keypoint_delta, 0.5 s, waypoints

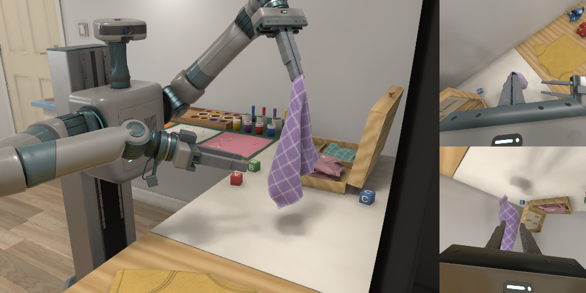R 43 345 857, 92 31 23, -24 0 97, 40. L 180 147 911, 25 84 -47, -87 -1 -49, 2. Base. Camera 549, 0 33 94, 100 1 0

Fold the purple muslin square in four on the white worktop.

R500500500 L489496478533507534518507539
